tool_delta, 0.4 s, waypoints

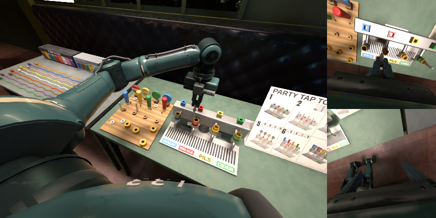R 460 203 -36, 0 100 0, 85 0 -52, 110. L 132 362 393, 0 100 0, 90 0 -43, 9. Base. Head 32 45. Camera 587, 0 71 71, 100 0 0

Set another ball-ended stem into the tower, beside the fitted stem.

R500500500 L495592492500500500491 B500500500 E500500
